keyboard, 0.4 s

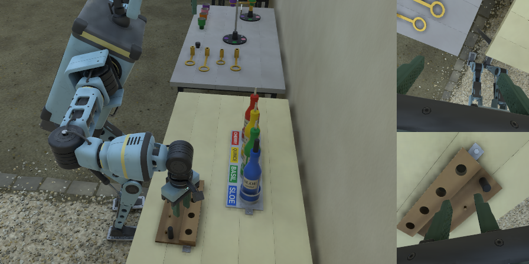R -46 832 670, 0 100 0, -65 0 -76, 34. L -18 565 1650, 0 100 0, 6 0 -100, 110. Base. Camera 945, 0 63 78, 100 -1 0

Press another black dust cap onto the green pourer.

R> a31 f28 s26 e1
